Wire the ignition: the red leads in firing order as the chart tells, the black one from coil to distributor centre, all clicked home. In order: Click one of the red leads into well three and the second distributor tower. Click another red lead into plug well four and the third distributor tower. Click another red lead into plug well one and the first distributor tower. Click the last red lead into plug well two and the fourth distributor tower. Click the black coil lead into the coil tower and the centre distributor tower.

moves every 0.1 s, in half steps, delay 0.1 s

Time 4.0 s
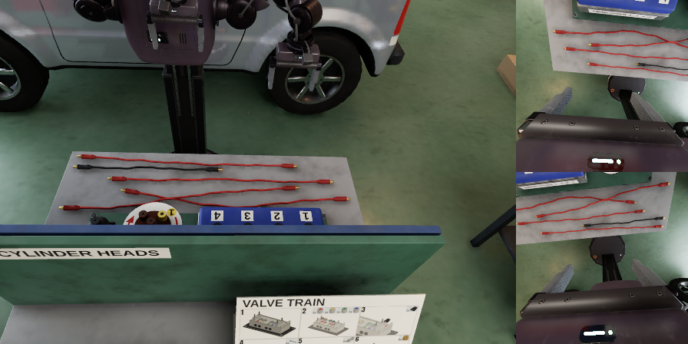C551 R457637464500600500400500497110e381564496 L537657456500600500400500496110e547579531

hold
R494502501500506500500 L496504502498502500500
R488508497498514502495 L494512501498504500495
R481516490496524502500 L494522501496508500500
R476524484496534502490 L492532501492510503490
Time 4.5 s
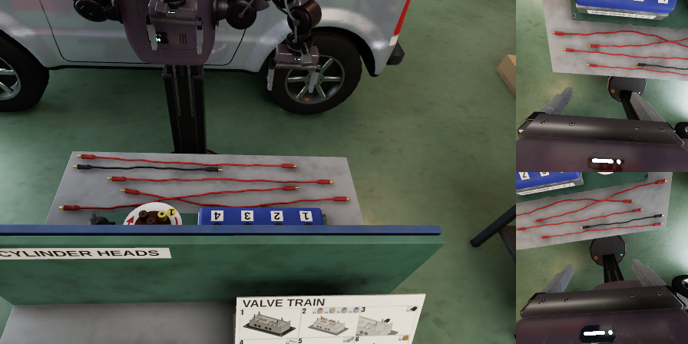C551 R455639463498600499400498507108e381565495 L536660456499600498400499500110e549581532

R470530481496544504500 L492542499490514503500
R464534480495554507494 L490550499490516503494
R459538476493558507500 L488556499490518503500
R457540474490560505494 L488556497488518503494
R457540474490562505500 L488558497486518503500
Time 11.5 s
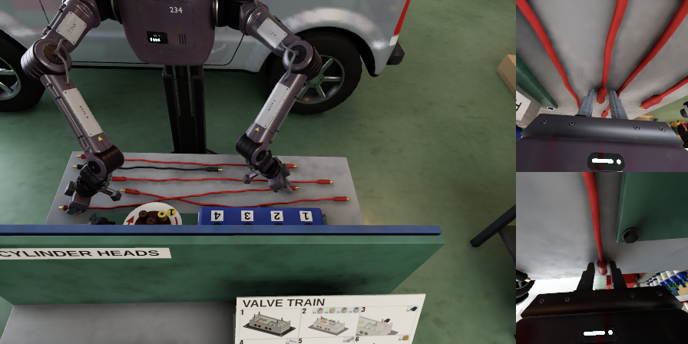C551 R368749403442582496506500400019e375640446 L549748432557582507488500599021e543639465

hold
hold
hold
R500496502497504494500 L498496502496498504500
R504486502493508489500 L496486502493494509500
R512468503488512483500 L492468501485488514500
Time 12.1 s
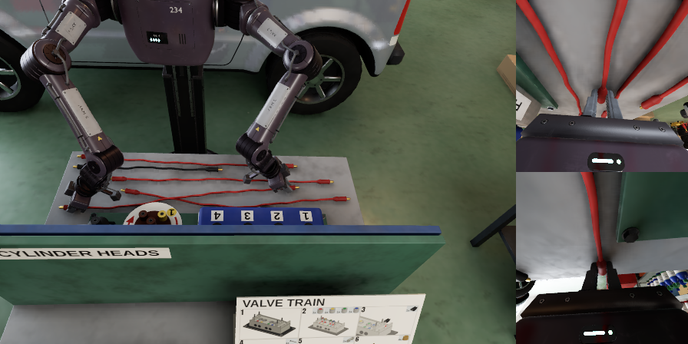C551 R369748403443582497505499400015e374640446 L549748432556583507487501599015e544638465

R517452504484518478500 L486452501480482520500
R524440504477524470500 L482442498475478527500
R533434505474528464500 L479436492471474531500
R538432502472530463500 L476432486467472533500
R542434502472532461500e430466539 L474434479465472536500
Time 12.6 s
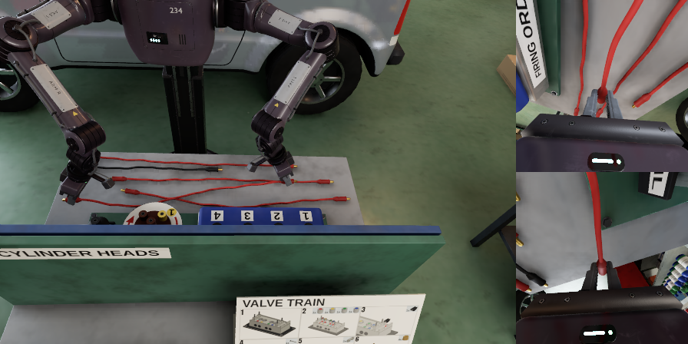C551 R376733403467593488480480404015e351626453 L545734430534594495464518592015e562630486

R546436501470532459500 L473438475465470536500
R551436503470532459500 L473440473465470536500
R551438503470532459500 L471440471465472536500
R554438501472532459500 L469440469465472536500
R562442496472532461500 L466444463465470536500
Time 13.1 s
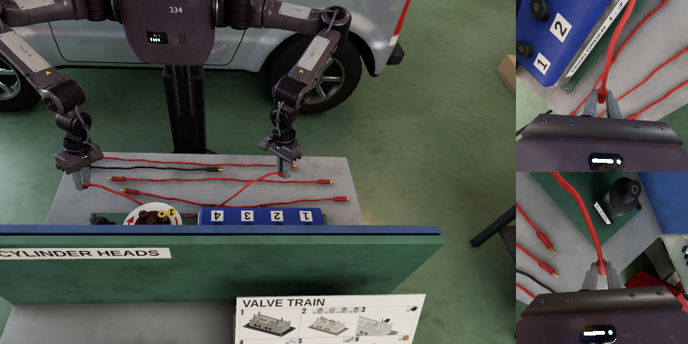C551 R390716403496594465442470424015e334623466 L537717422506595468433527569015e570632508

R572448493470532461500 L464450457467472535500
R585454489470532461500e504504496 L459456452467472535500
R597460482470532461500e524502477 L454460444465472536500
R604468473472530463500 L452468441467474531500
R607476465474526464500 L451478437471476529500
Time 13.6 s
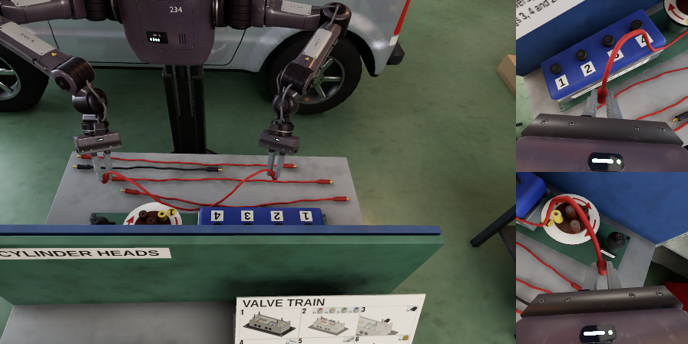C551 R410703400513580441415478452015e334623465 L527705410490581442411519542015e571634514

R604486455477522470500e573522444 L453486434475478527500e489494455
R595494446481520474500e579526448 L457492434476482523500e491492447
R584500437484516480500e578526458 L463500431482486518500
R570508433488512485500e573528466 L469508433487490513500
R554512434491506491500e564520475 L474512438491494507500
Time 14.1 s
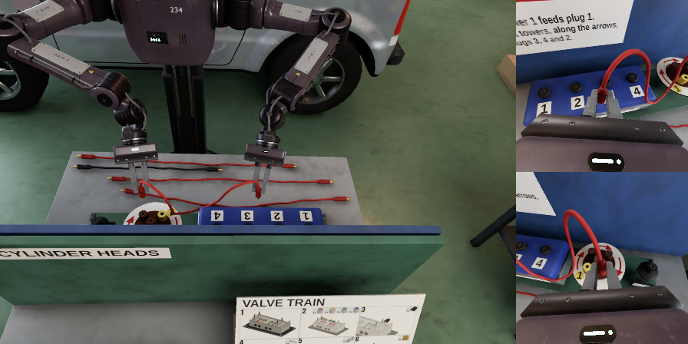C551 R441700383517561423403497475015e358631450 L515702389486561422402503520015e568633499

R538512440493504495500 L478512446494496505500
R521510454498502496500 L486508457496496502500
R509506469 L489506471
R500504484 L492502485
R497502494 L497500494
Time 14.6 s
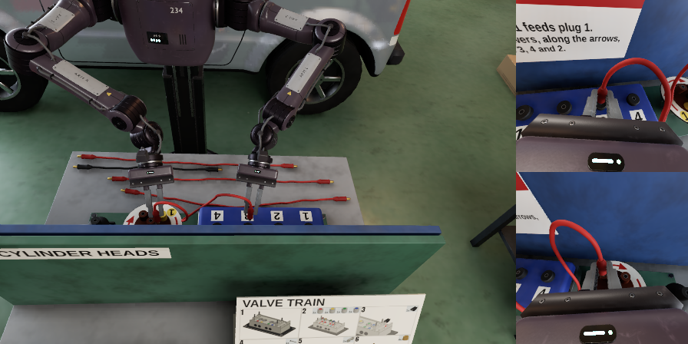C551 R449703370518558420402500479015e366634447 L511705376487558419401500516015e563634489

R498500498498500500500 L498498500
hold
R498498502
hold
hold
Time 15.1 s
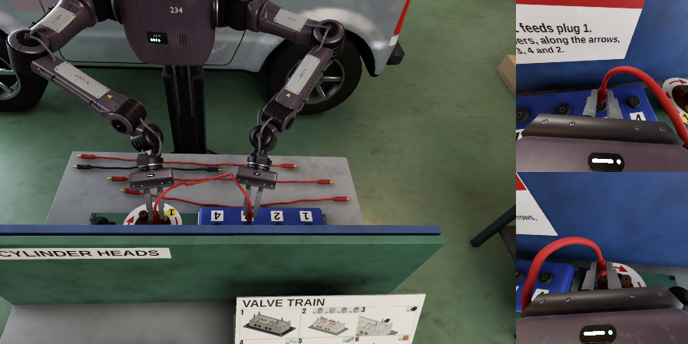C551 R449704369517557420402500478015e367635447 L510706375487558419401500516015e563634488

L498498502
hold
R496496502
hold
hold
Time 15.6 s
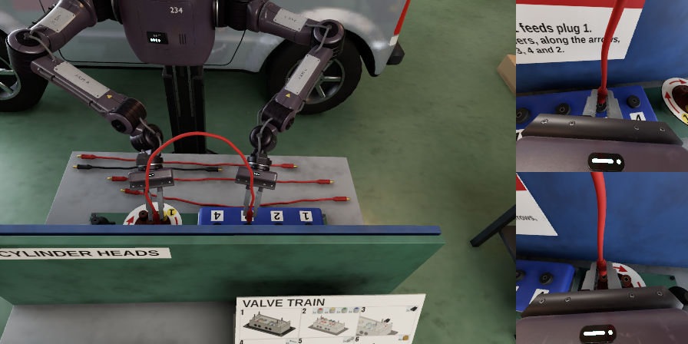C551 R449704369517557420402500479015e367635447 L511706375487558419401500516015e563634488

hold
hold
hold
hold
hold
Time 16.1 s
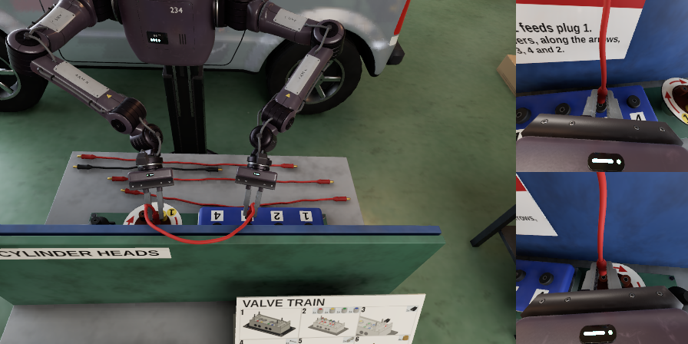C551 R449704369517557420402500479015e367635447 L511706375487558419401500516015e563634488

hold
R498510500 L498508498
R500520498502500500500 L498518496
R498522498e514504497 L496520498
R498518500e510506497 L498518502498500500500
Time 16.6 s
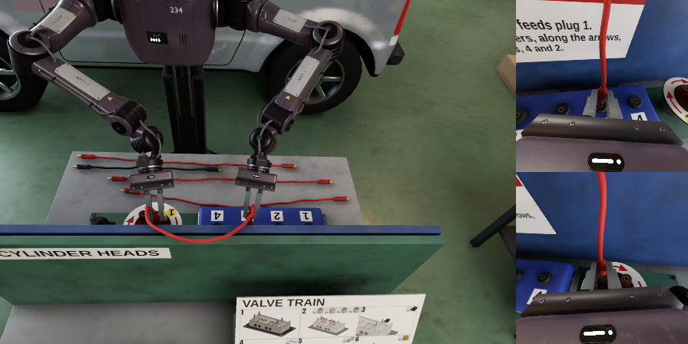C551 R449706368517558420402500479015e368636447 L510708374487558419401500516015e562635486

R498516504e508508497 L498516502
R498514504 L498514504
R498512502 L496512502
R498512502 L498512502
R498512502
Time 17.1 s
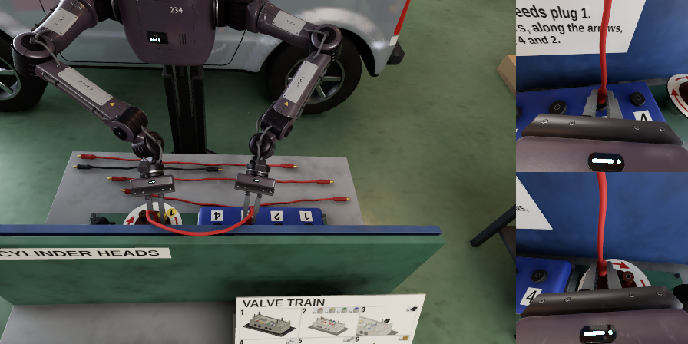C551 R449711368517558420402500479015e369637447 L510712374487557419401500516015e561637485

hold
hold
R498518502 L500518502504502500500
R496526504506500501500 L500526502506502499500
R496530504 L500530504506500497500
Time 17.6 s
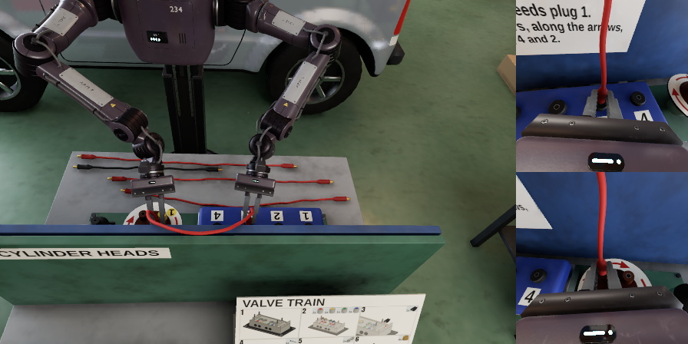C551 R449712368517557420402500479015e370638447 L510714374486557419401499517015e561638485

R497534506508498501500 L501532506508500497500
R497542506510498503500 L501542506
R497550508 L501548506512500497500e488502481
R497542508 L501542508
R497540508 L501538508
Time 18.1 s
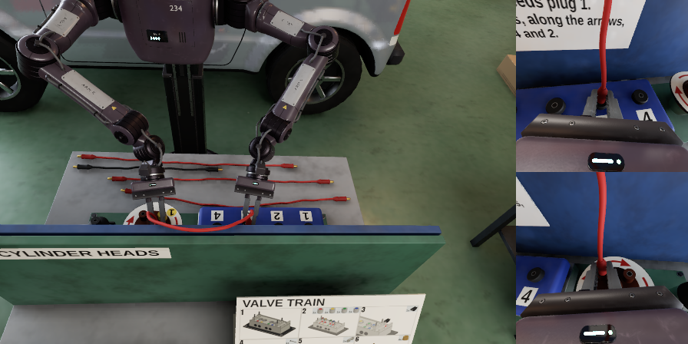C551 R449714368517557420402500479015e370640446 L510716374486557419401500516015e560638483

R498524504508498503500 L500522504508502497500
R498508502504498502500e498496500 L500506502502502500500
R498498502502498500500e496492500 L500496502
R498492502e500492502 L498490502
R498490502 L498488502
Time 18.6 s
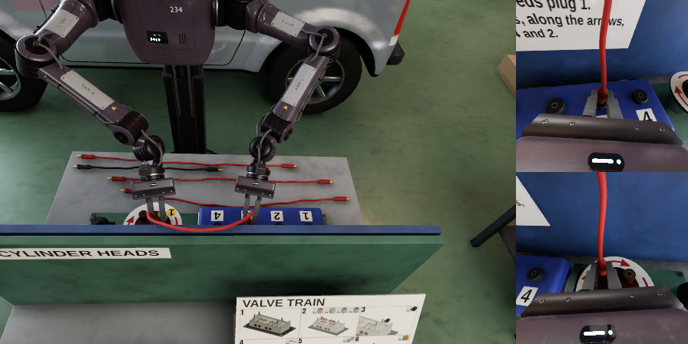C551 R449714368518558420402500479015e369639447 L510716374486557419401499517015e561637484

hold
hold
R498494502498500500511 L498492502498498498511
R498496502 L498494502
L498496502498500500500
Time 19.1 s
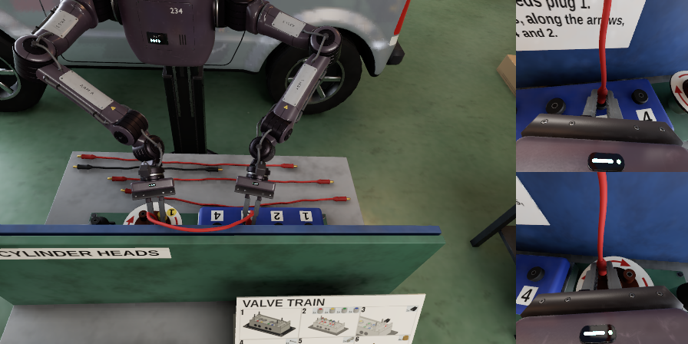C551 R449714368518558421402500478015e369638447 L510716374487558419401500516015e561637484

hold
R496504504
R496504504
hold
hold
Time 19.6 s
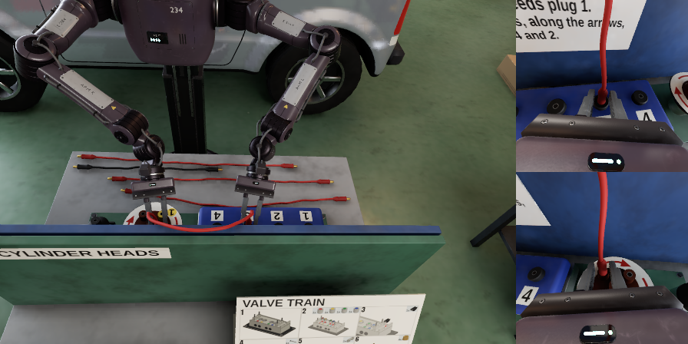C551 R449713368518558420402500478026e369638447 L510715374486557419401500517026e561637484

hold
hold
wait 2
R495492513502498502500 L501492512502502498500
R492486523507496505500 L505486526505506493500
R490482537511492511500 L512482539511510487500
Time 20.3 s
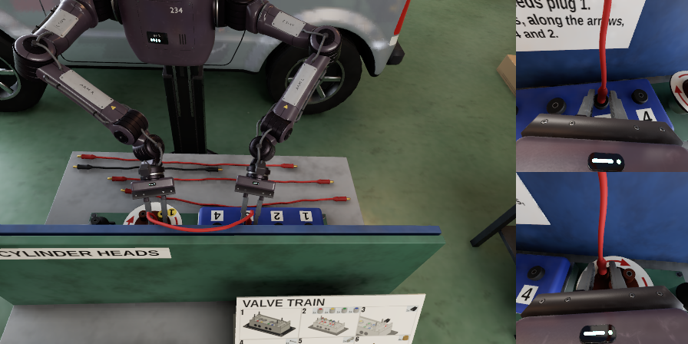C551 R448713370518559421403499477026e368637447 L511715376486558420402501518026e562636487

R485484552516486516500e488474501 L523482550516514482500
R478486563521482524500 L538484560522520476500
R473490571527478529500 L551488569527526469500
R469496573531476533500 L563496570531528467500e509472525
R463502574534474535500 L571504569534530462500e503472514
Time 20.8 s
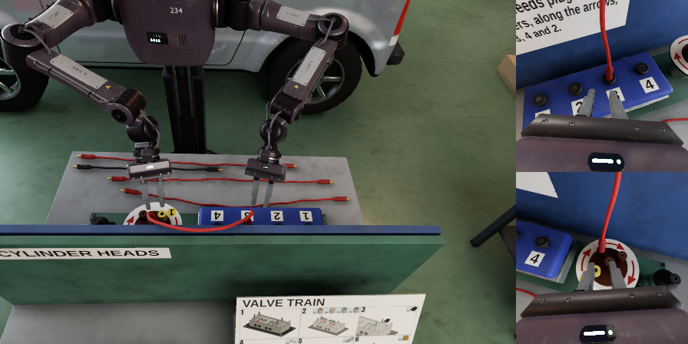C551 R443709386515577438410485460026e364629448 L521711391487575436409517538026e567630498

R463508572534472537500 L577506569534530460500
R463512572536470537500 L581508568534530462500
R463516568536472539500e536480494 L587514564536532462500
R460520562534472539500e548470495 L590520555536532460500e494496481
R459528556534472537500e560460496 L593526549536532460500e487498471
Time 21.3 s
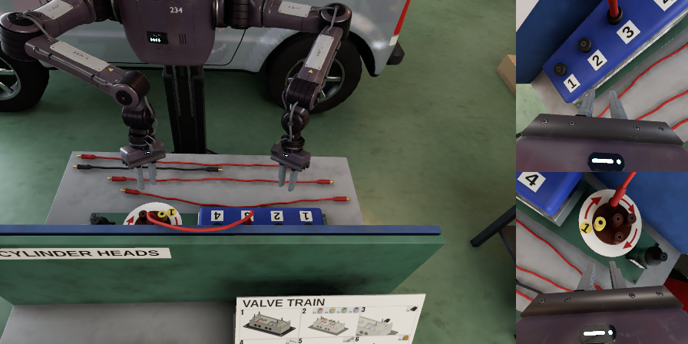C551 R434712405497595468432475431026e370622448 L544714409503594465434528570026e568628500

R457536549536472537500e572462499 L597532544536532460500
R454540543536472537500e582476500 L598536536534532460500e483504455
R453544537534472537500e586498499 L600542530534530460500
R455548533532472537500e584524497 L599546528534530462500
R456552527532474535500e580544498 L597546522532530463500e473520449
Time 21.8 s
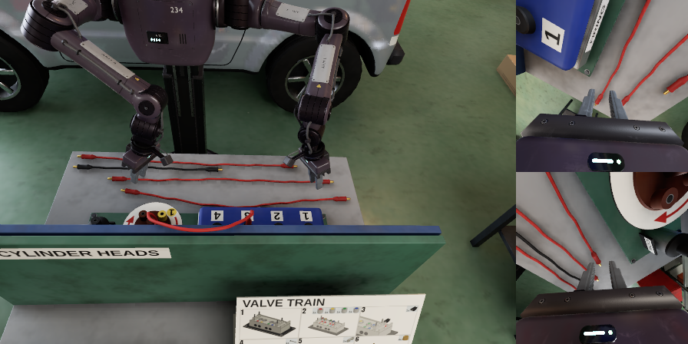C551 R422724416468594495463483409026e391618447 L572724419532594492468519593026e563628489

R460552522529476529500 L586546517527526467500e477534456
R466548518523480524500e539532504 L572546515521522472500e480542464
R475540513516486518500e557554508 L553538511516516478500e481536472
R482534506512490515500 L535530509513512485500e481532474
R490524503507494509500 L521520504507508491500e488528485
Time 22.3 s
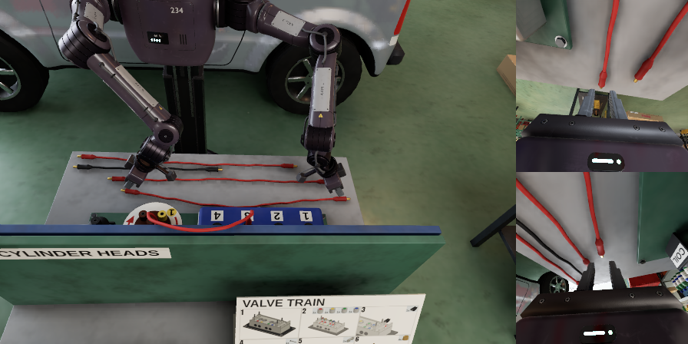C551 R413736420447584507482497402026e404628448 L591736422554584503491503600026e560636482

R492512503 L506510503502502496500
L500502504
hold
hold
hold
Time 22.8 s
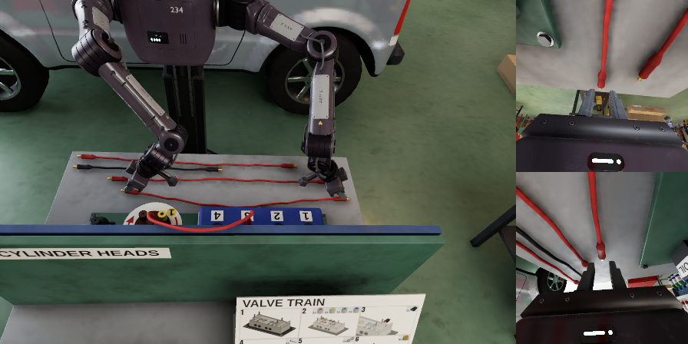C551 R412739421443582509485500401026e407633449 L594740423557582503494500600026e559639481

hold
hold
R498506502500498500500 L498504500
R500512502 L498510500
R500518502500496500500 L498516500500498500500
R500524502 L498522500
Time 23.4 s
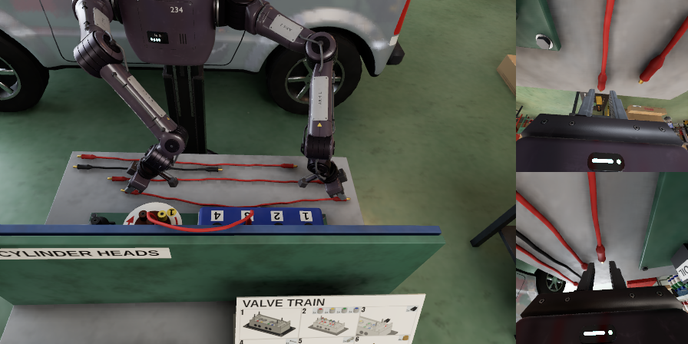C551 R413742420443582508487500401026e409635449 L594742422557582504493500600026e557641480

R500528502500498500500 L498526500500498500500
R498526502 L498524500
R496520502 L496518502
R496514502 L496512504
R498506502 L498504502
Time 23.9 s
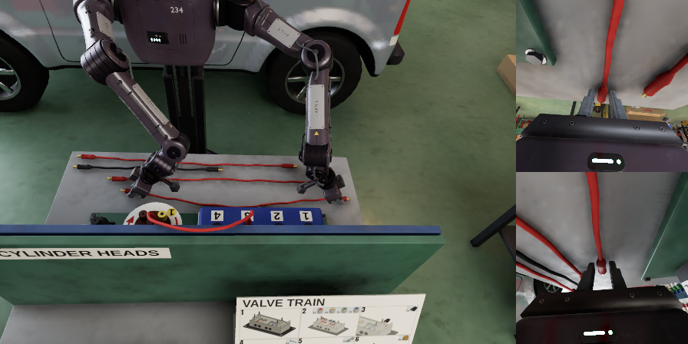C551 R413749420443582507487500401026e410640450 L594748422557582505492500600026e555644477

hold
hold
R498502502500500500474 L498500502500500500474
hold
hold
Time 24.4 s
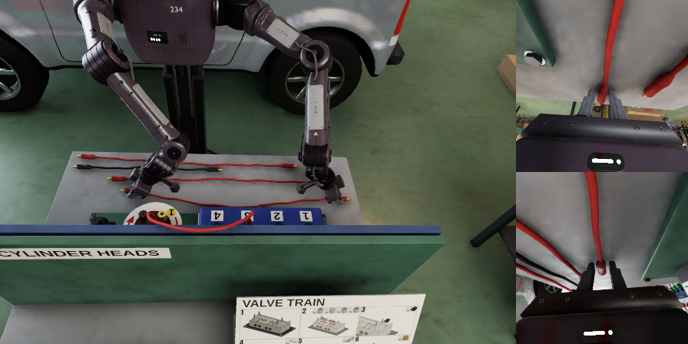C551 R413749420443582507487500401026e411641450 L594748422557582504492500600026e555645477

hold
hold
hold
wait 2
R498494500495502494500 L494492501496496504500
R500482500491506489500 L488482501491492509500
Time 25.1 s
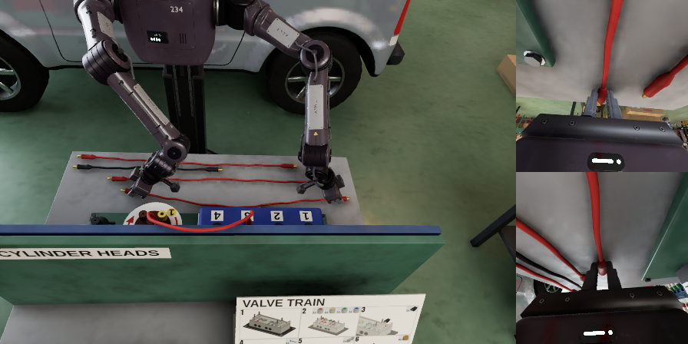C551 R413749420443582507487500401015e411641450 L594748422557582505492500600015e555645477

R502464500486514483500 L480462500485488516500
R506450501480518478500 L470446499480482524500
R510436497473524471500 L457436496473476531500
R513428491468528463500 L447430491468472537500
R514426482466530459500 L438426482466470540500
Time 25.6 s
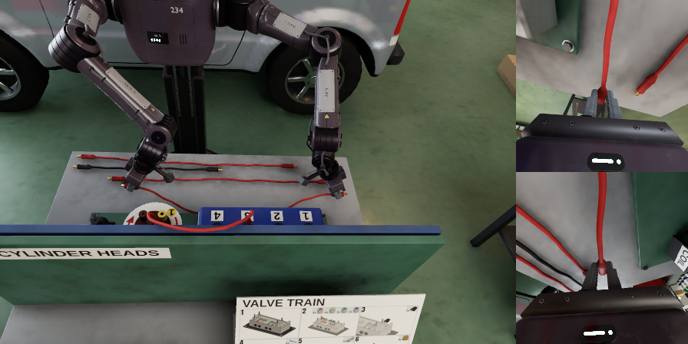C551 R415736419462593497469485406015e386622446 L586736421538593496473515595015e565637492

R518426478464530459500 L431428477464468542500
R517428474464532459500 L427432473464466542500
R517430472464532459500 L423434472464468542500
R519434470464530459500 L417438472464470542500
R519440468466528461500e442492524 L413442473466470540500
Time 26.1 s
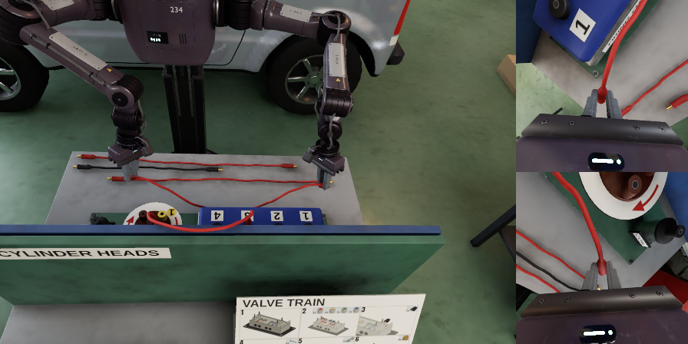C551 R420718412492596473438474426015e364614451 L568719414508596472441527576015e570635506

R519448468468528463500e456494521 L405450471468472537500
R519454468468526465500 L394456469469474535500
R519462468471524469500 L384464470471474533500
R519472468473522471500 L378470470473476531500
R518478464475522472500 L376476466475478529500
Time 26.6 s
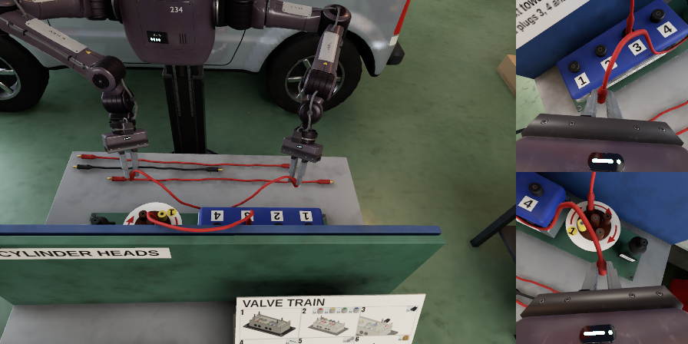C551 R426704403512582444414481453015e351613456 L541706406488582444415520548015e572636515

R518482458477520476500 L376482462477480527500e495500450
R517488450478516478500 L379488456480482522500
R516494442480514480500e513518489 L386492449482486520500
R513502432484512484500e521518486 L394504442486488518500
R513508426489508487500e524522483 L409508435487490513500
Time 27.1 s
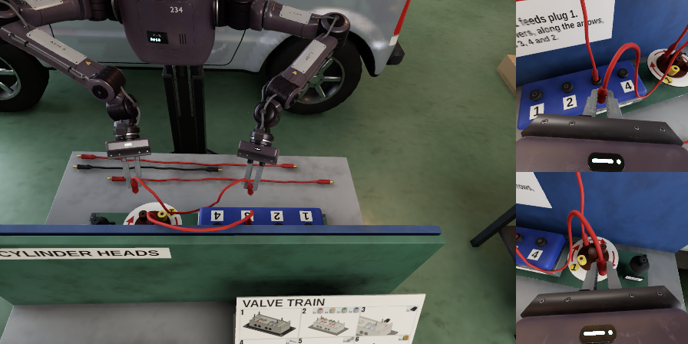C551 R432700387517563424404495474015e353620454 L504702392482563425404505527015e567638496

R513512430493506491500e528522483 L427510435491494509500
R510512441493504495500e528524483 L446510443494496505500
R509510455496502496500e527516487 L465508455496498502500
R507506467 L481506468
R504502481 L490502481
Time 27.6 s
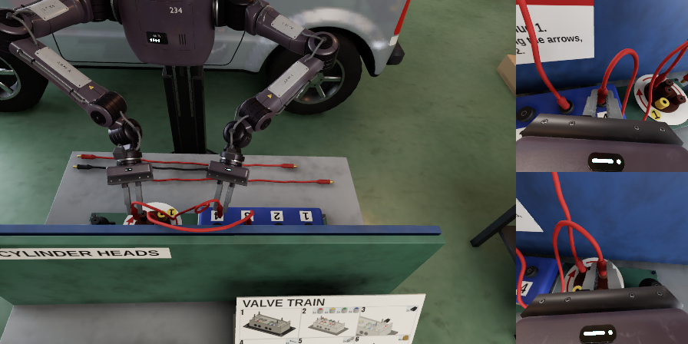C551 R435704370517558420402500479015e360624450 L489705376482558420402500522015e557641479

R501500492 L495500492
R498500498
hold
hold
hold
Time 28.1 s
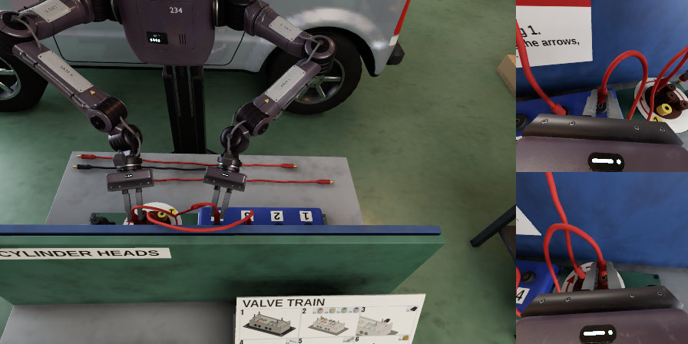C551 R435704368517558420402500478015e360625450 L488706374482558420403500522015e556642478

hold
hold
R500498502
L498498502
hold
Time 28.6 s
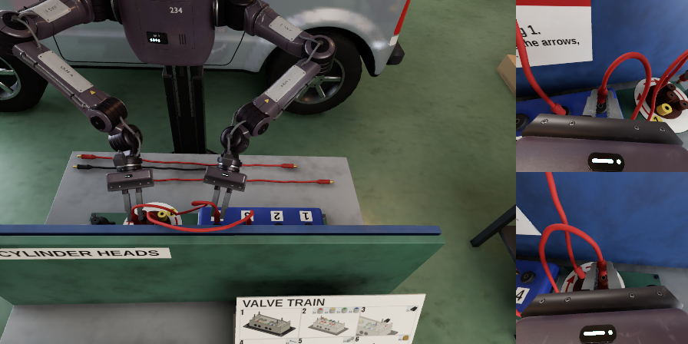C551 R436704368517558420402500478015e361625450 L488706374482558420403500522015e556642478

hold
hold
R498508504 L496508502
R498516504 L496518500498498502500
R498518502 L498520500
R498516502 L500518502500500500500
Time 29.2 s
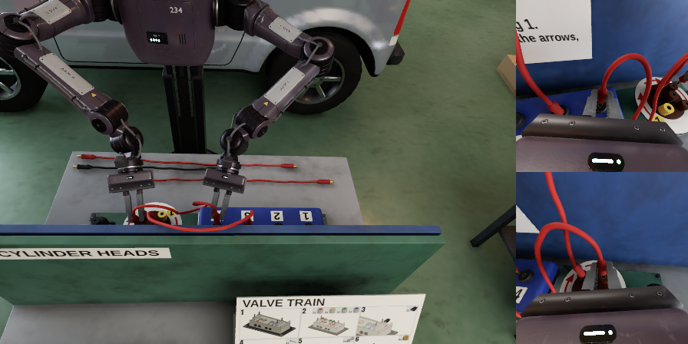C551 R436707368517558420402500479015e361627449 L488709373482557420402499522015e556643478

R498516502 L500516504
R498514502 L498514504
R498512502 L496512502
R498512504 L498514502
R498512502
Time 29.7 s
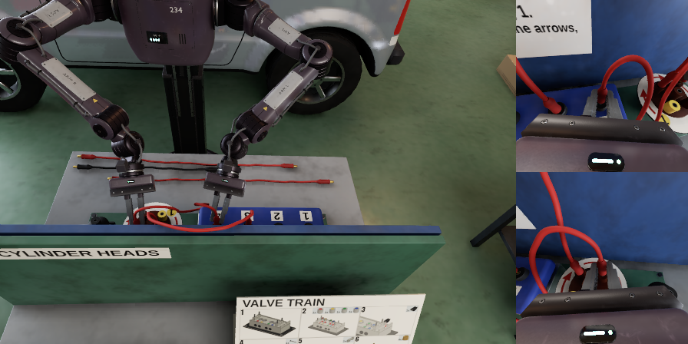C551 R435711368517557420402500479015e362629449 L488713374482556419402500522015e555645477

hold
hold
hold
R498518504504500500500e510502497 L498518502504500500500
R498526504506500501500 L500528502506500499500
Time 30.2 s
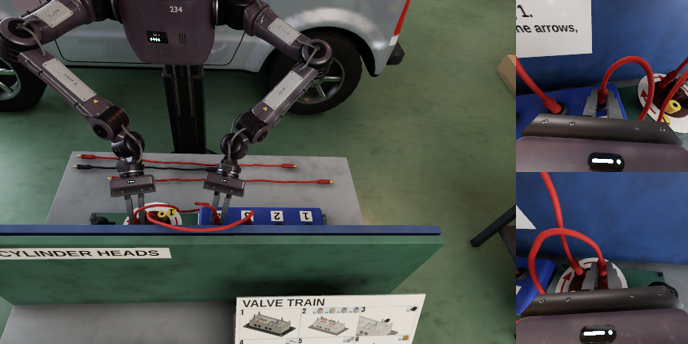C551 R435711368517557419402500479015e362629449 L488713374482556419402500522015e555645477

R498530504508500501500 L500534504
R499534506 L501534506506500497500
R499542508510498503500 L501544506510502497500
R499550508 L501550506514502497500
L501542506
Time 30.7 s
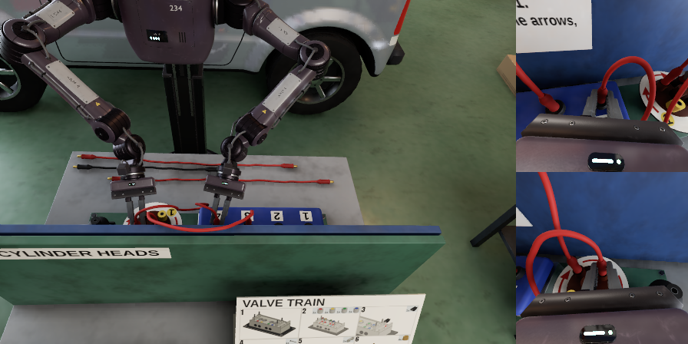C551 R435713368517557419402500480015e364631448 L488715373482557420402499522015e554647476

R499540508 L501540506
R499524506508498501500 L500524504506500497500e498498496
R498508504504498500500 L498508502502500498500e500494498
R498498502502498500500 L498498500
R500492502 L498492500
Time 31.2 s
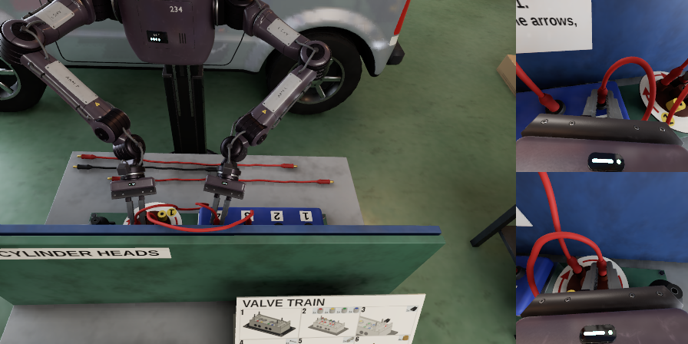C551 R435713368517557420402500479015e362631448 L488715373482557420402500522015e554646477

R500490502 L498490502500500500500
hold
R498490504
L498490502
R498490504498500500511 L498490502498500500511
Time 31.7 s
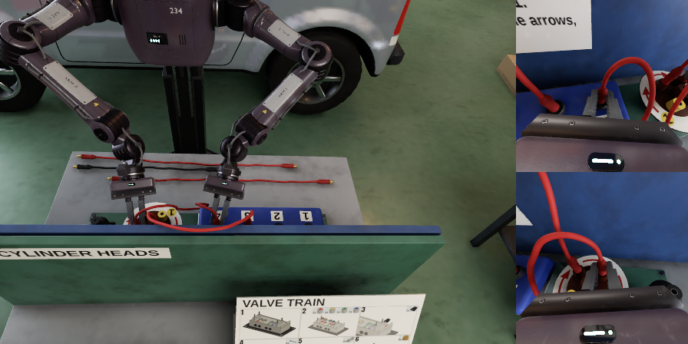C551 R436713368517558421402500479015e362630449 L488715373482558420402500522015e555645477

R498494504 L498494502
R498496504 L498496502
hold
R496506504 L500508504
hold
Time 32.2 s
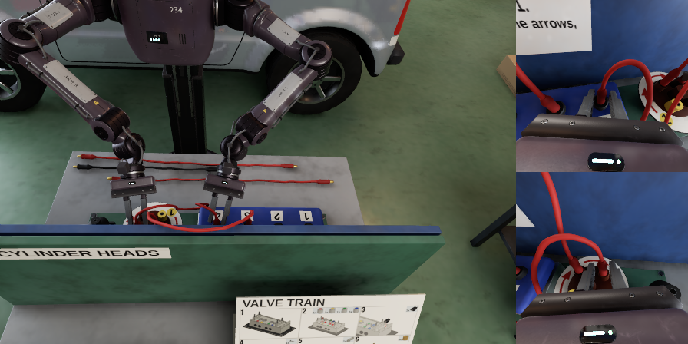C551 R436713368517557420402500479026e362630449 L488715373482557420402500522026e555645477

hold
hold
hold
hold
R498498502
